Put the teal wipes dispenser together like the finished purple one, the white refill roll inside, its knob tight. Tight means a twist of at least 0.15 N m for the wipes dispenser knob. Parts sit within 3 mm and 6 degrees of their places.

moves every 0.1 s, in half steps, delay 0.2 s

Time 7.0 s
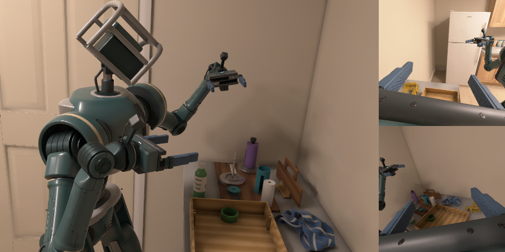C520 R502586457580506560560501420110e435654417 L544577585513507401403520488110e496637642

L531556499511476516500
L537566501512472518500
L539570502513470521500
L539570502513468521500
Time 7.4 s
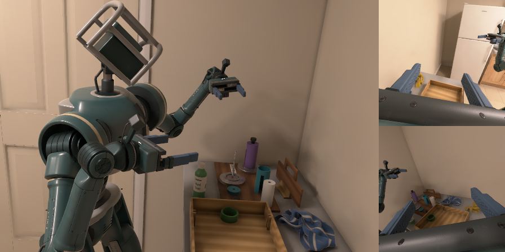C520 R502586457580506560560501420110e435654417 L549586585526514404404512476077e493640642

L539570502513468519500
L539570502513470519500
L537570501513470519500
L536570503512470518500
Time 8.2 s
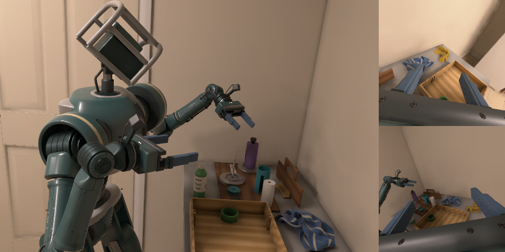C520 R502586457580506560560501420110e435654417 L566616586556541428423493436072e481644643

L533568504513470519500
L533568504513470521500
L532570506511470520500
L532570506512470518500
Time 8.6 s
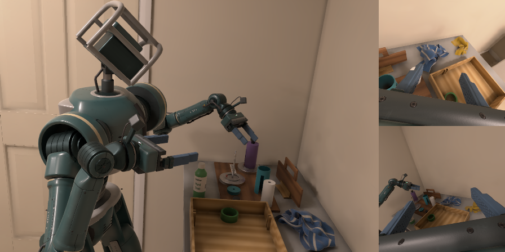C520 R502586457580506560560501420110e435654417 L573631586563556446441490420072e481640645

L532568506513470519500e534458513
L531568503513470521500
L531568505513470521500
L530570507512468518500
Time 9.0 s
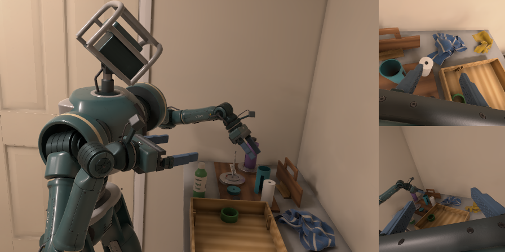C520 R502586457580506560560501420110e435654417 L581646587564569466461491408072e486633648

L528570506512468518500
L527568503511470520500
L525562503512474518500
L519548502509480515500
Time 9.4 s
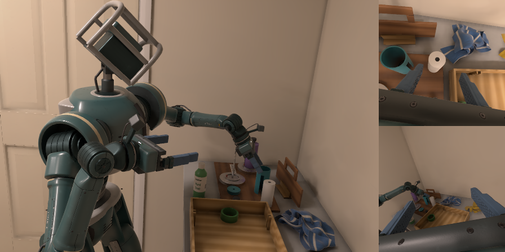C520 R502586457580506560560501420110e435654417 L587660589559580487485495401072e497629645

L511532500507486510500
L504514500
L501504498
hold
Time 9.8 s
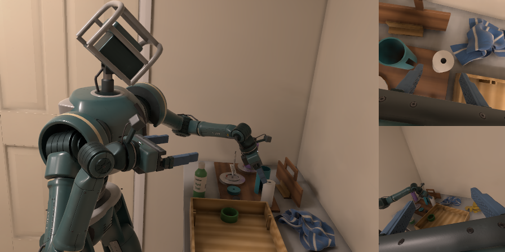C520 R502586457580506560560501420110e435654417 L591669589552585499499500400072e505637637

hold
L506508501500500500492
L513520499
L522534499
L531546499
L536552499499498497500
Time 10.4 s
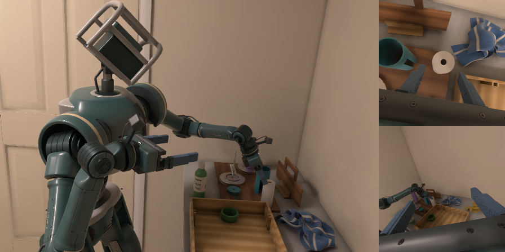C520 R502586457580506560560501420110e435654417 L592671589552585499499500400064e506638636

L533550500
L526538501
L518524499
L509512500
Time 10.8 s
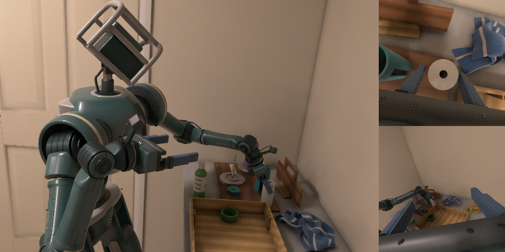C520 R502586457580506560560502420110e435654417 L599681589552585499500499400064e508643631

hold
L500500500
L500500500500500500481
hold
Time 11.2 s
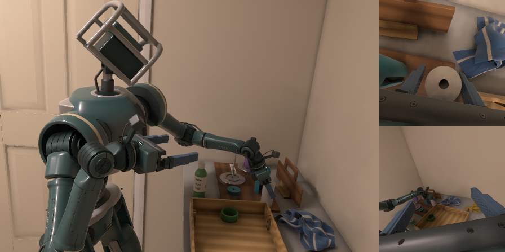C520 R502586457580506560560501420110e435654417 L602685589553585499500499400064e508644629

hold
hold
hold
L500500500500500500496
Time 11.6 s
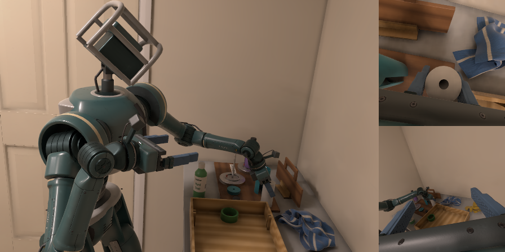C520 R502586457580506560560501420110e435654417 L602685589553585499500499400048e508644629

L500500500500500500496
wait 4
L498486504
L494470508
L490442517
L485420524
L484404530
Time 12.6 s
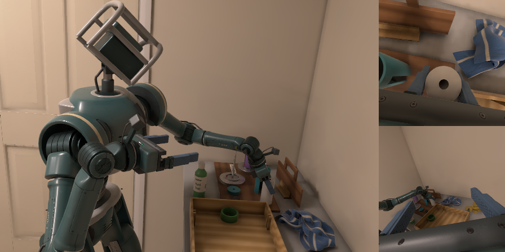C520 R502586457580506560560502420110e435654417 L601681590553585499500499400048e508643630

L482402531
L479406537e492456533
L474412543e484454536
L466424557
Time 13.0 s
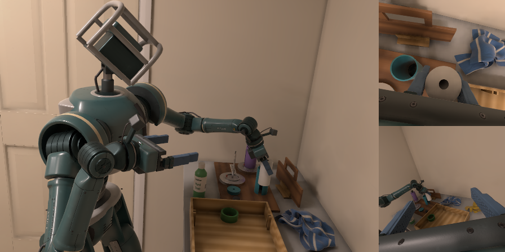C520 R502586457580506560560501420110e435654417 L597661596553585499500499400048e507634637

L459438567e449434554
L458458569e444464541
L460476565e447508520
L459484567e449542506
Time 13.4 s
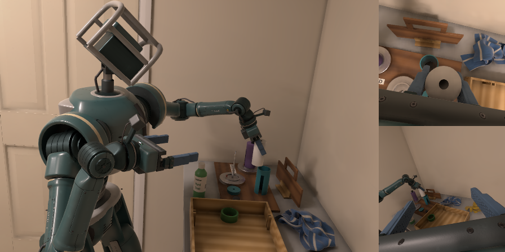C520 R502586457580506560560501420110e436654417 L589646609553585499499499400048e501622647

L453486580
L447490588
L445496587
L453504575
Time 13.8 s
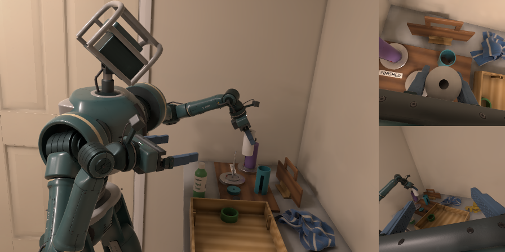C520 R502586457580506560560502420110e435654417 L580642624553585499499499400048e489628649

L469514550
L486518527
L496514509
hold
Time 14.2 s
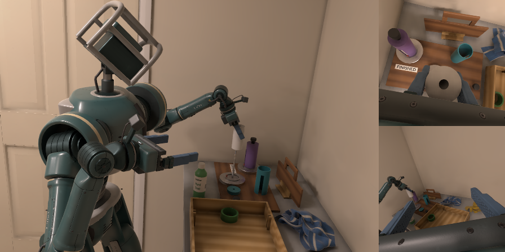C520 R502586457580506560560501420110e436654417 L572643637553585499499499400048e480637647

hold
hold
L500510500
L500522500
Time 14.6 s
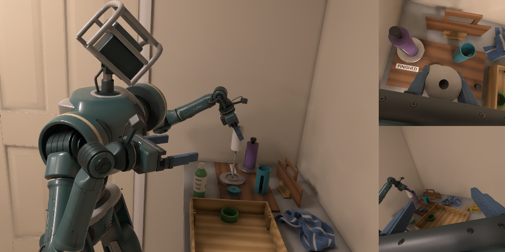C520 R502586457580506560560501420110e436654417 L571645637553585499499499400048e479638647

L500536500
L500546500
L500566500
L498588499
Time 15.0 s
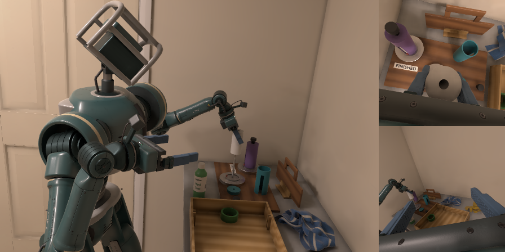C520 R502586457580506560560501420110e435654417 L572650637553585499499499400048e478640646

L498600499
L500598500
L500580500
L500556500
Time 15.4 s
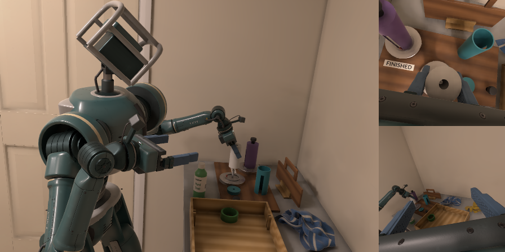C520 R502586457580506560560501420110e435654417 L572669637553585499499499400048e472646642

L500536500
L497524501
L498512499
hold
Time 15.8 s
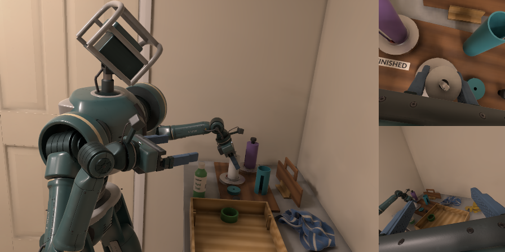C520 R502586457580506560560501420110e435654417 L572681637553585499499499400048e469650639

hold
hold
L500502500500500500516
hold
hold
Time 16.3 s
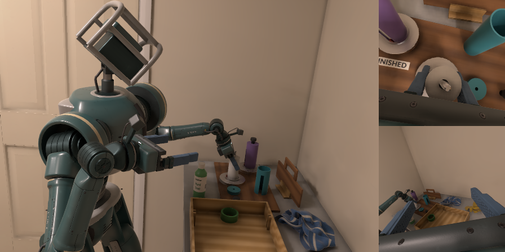C520 R502586457580506560560501420110e435654417 L572681637553585499499500400048e469651639

hold
hold
hold
L491484500500498500518
L482466501500494500500
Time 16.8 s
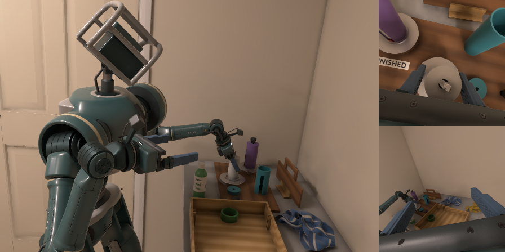C520 R502586457580506560560502420110e435654417 L572682637553585499499500400064e469651639

L471438496499488502500
L473418488499482502500
L506420468499472502500
L547434449498466504500
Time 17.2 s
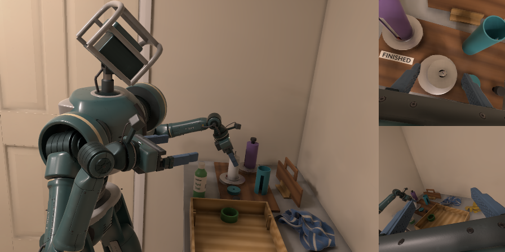C520 R502586457580506560560501420110e436654417 L567672637552585502506499400082e467650640

L574448439498462504500e619462508
L578456439498462504500e624456497
L573470441498460504500e618464481
L567488443499460502500e608470469
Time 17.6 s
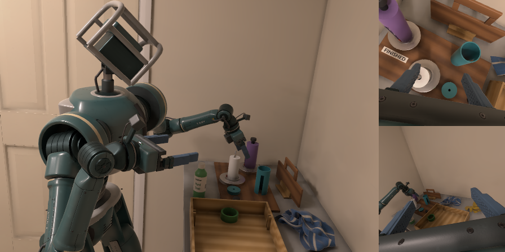C520 R502586457580507560560502420110e435654417 L577659626548586514530499405082e483644642

L558518449499462502500e584480465
L545542459497466501500e559492465
L527552470497474501500e535498476
L513544482497482501500e518498488
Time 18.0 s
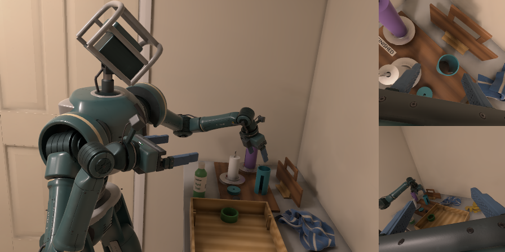C520 R502586457580506560560502420110e435654417 L590658615540587527556499417082e505637637

L505524494500492500500e506498496
Le500498500
L499502497
hold
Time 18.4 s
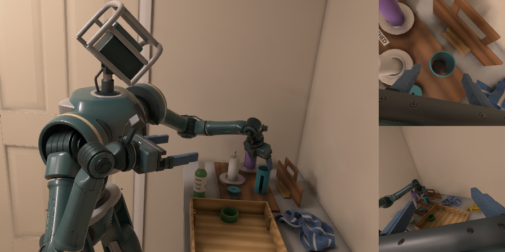C520 R502586457580506560560502420110e436654417 L593666612537588530565499424082e510637633

hold
hold
L503508503500500500492
L507520508e499492506
L514536513e501490507
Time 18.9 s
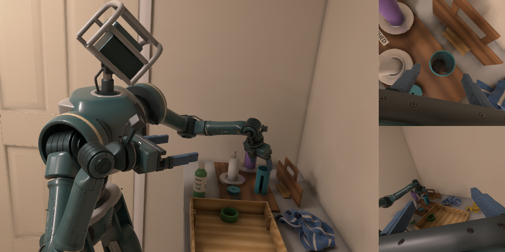C520 R502586457580506560560501420110e435654417 L593666612537588530565499424082e510637633

L520546518e502498501
L522554519498500499500
L522552519
L516542514
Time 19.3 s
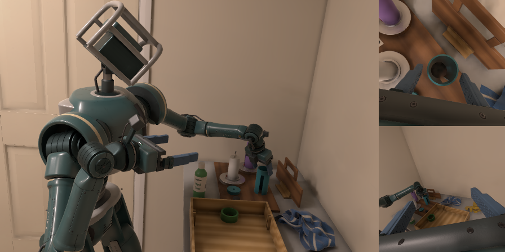C520 R502586457580506560560502420110e435654417 L597674615537588530565499424074e510636634

L511526509
L505512504
hold
hold
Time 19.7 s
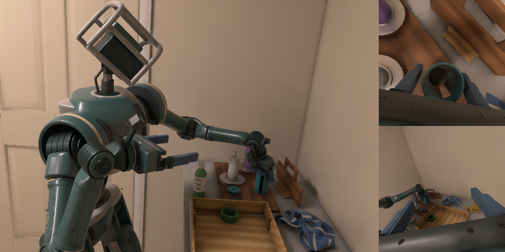C520 R502586457580506560560502420110e436654417 L600682618537588530565498424074e510638632

L501500498500500500481
hold
hold
hold
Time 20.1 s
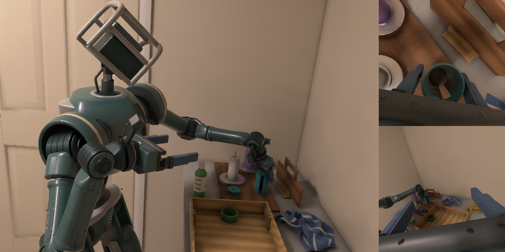C520 R502586457580506560560501420110e435654417 L600682618537588530565498424066e510638632

L502500501500500500497
hold
hold
hold
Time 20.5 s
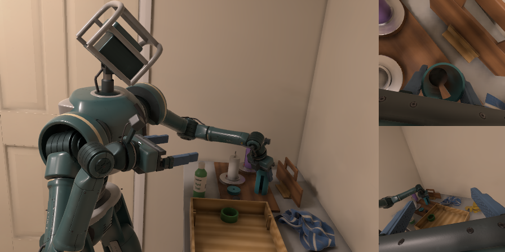C520 R502586457580506560560501420110e435654417 L600682618537588530565498424056e511638632

L497490501500506500500
L495478502500514500500
L490460507500524500500
L487448509500532500500
L481442513500536500500
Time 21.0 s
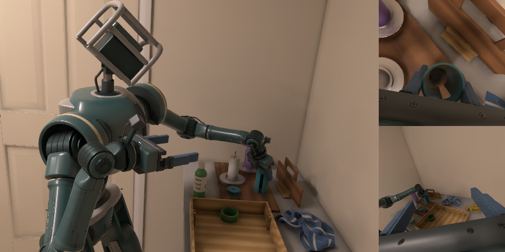C520 R502586457580506560560502420110e436654417 L599680618538588528561498421056e510637634

L477442516500538500500
L474442519500540500500
L471446520500538500500
L476456515500532500500
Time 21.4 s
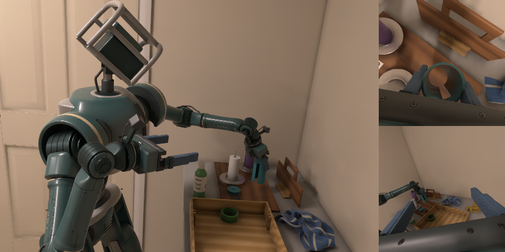C520 R502586457580506560560501420110e436654417 L596669621544588518540499408056e504626643

L483466508500526500500
Re502500501 L485472504499522502500e493352506
L483470508499520502500
L477460518500526500500
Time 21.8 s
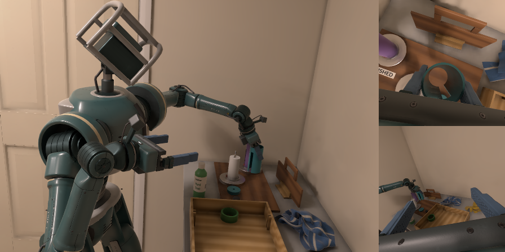C520 R502586457580506560560501420110e436654417 L591659624548588507516499401056e497603652

L471452520500534500500
L469444521500538500500
L467446520500538500500
L464452521499540502500
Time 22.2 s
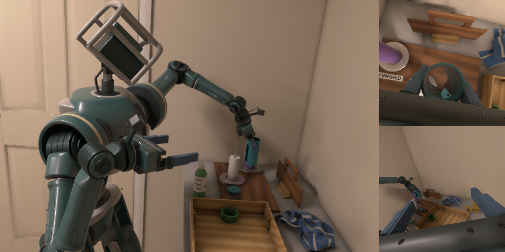C520 R502586457580506560560501420110e436654417 L586651626548588498496500400056e493578650

L462460522499540502500
L455474526500540500500
L453490527500538500500
L466506522500528500500
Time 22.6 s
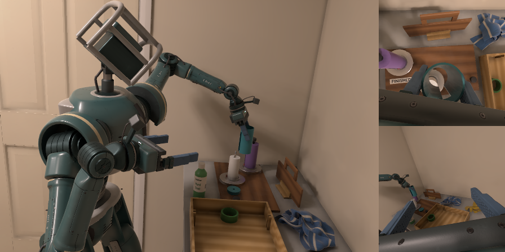C520 R502586457580506560560501420110e436654417 L578641631546588485469500405056e482573651

L481518513500516500500
L491516505
L497506501
hold
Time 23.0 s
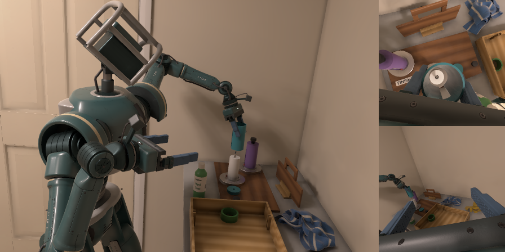C520 R502586457580506560560501420110e436654417 L571641636542587476450500413056e476574653

hold
L500514500
L499530502
L497542501
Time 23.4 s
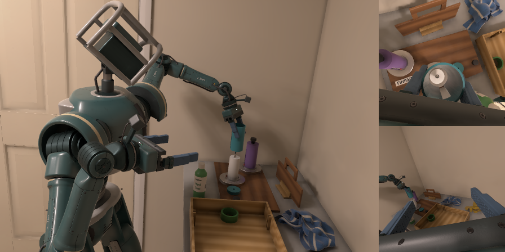C520 R502586457580506560560501420110e436654417 L570642636542588476450500413056e476574653

L499546502
L500548500
L500550500
L498566499
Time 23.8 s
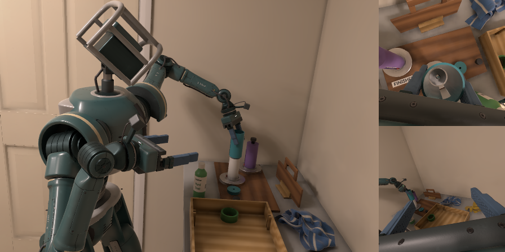C520 R502586457580506560560501420110e436654417 L570651636542588476450500413056e477576653

L500580500
L500580500
L499566502
L497546501
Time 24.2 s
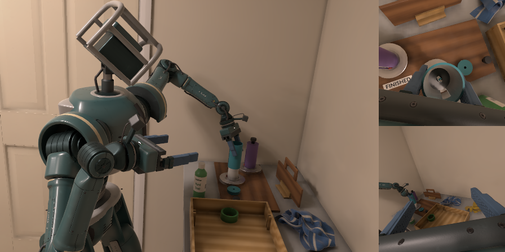C520 R502586457580506560560501420110e436654417 L571666636542588476450500414056e482581654

L500528500
L500514500
hold
hold
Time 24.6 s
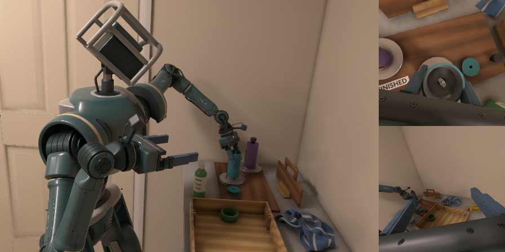C520 R502586457580506560560501420110e436654417 L571675636542588476450500413056e485585654

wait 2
L500502500
L502506501
L502510501
L500512500
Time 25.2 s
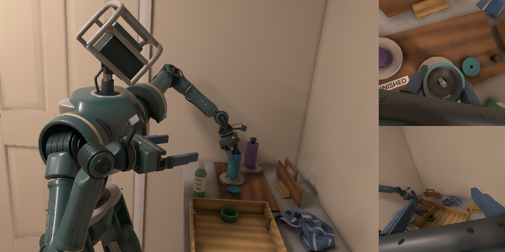C520 R502586457580506560560501420110e436654417 L571675636542588476450500413056e485586654

L498512499
L500510500
L500508500
hold
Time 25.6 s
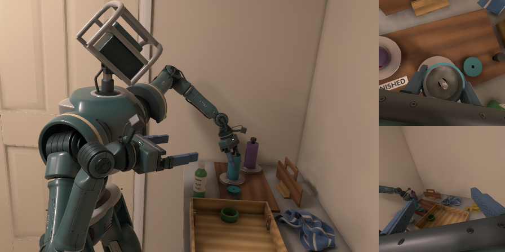C520 R502586457580506560560502420110e436654417 L571678636542588476450500413056e486587654

hold
L500502500500500500518
hold
hold
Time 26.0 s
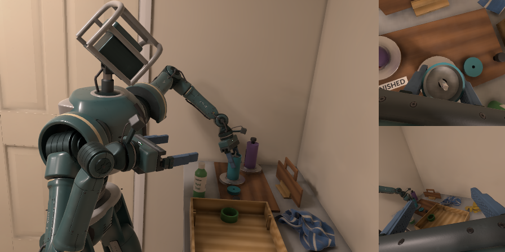C520 R502586457580506560560501420110e436654417 L571678636542588476450500413056e487587654

hold
hold
hold
L499488502502498505508
L499474502504494511500
